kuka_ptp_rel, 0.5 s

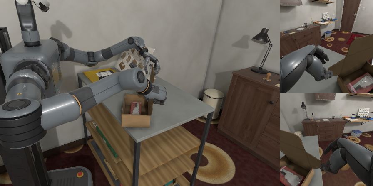R joints 25 93 -24 132 70 -43 80, 555 -207 1043, 9 55 -83, 99 -16 0, 20, tips 17 21 124, 26 71 125, 6 44 75, -13 40 67. L joints 43 47 -17 96 80 -74 27, 648 156 1029, -19 -52 -83, -95 32 1, 34, tips 17 -21 124, 26 -72 125, 6 -72 125, -13 -40 66. Torso joints 620. Base. Camera 307 -894 1447, 23 86 -46, 97 -23 5

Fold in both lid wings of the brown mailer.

R: PTP_REL {A1 1.68, A2 -10.64, A3 -7.46, A4 -0.95, A5 -13.77, A6 -3.62, A7 4.50}
L: PTP_REL {A1 -2.41, A2 -1.49, A3 -2.05, A4 1.92, A5 -2.83, A6 2.63, A7 0.97}
L: GRIP(34.2)
